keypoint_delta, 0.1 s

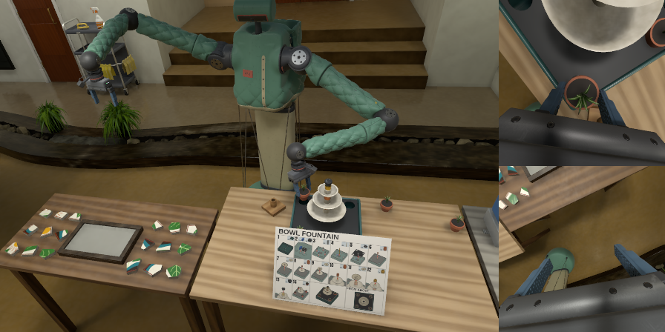R -774 721 1512, 0 100 0, -93 0 37, 110. L 160 1116 1203, 14 97 -22, -84 0 -54, 56. Base. Camera 1263, -6 62 79, 100 9 0

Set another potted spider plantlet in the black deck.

R500501499499499501499499501 L503525502504499502496499497 B500500500
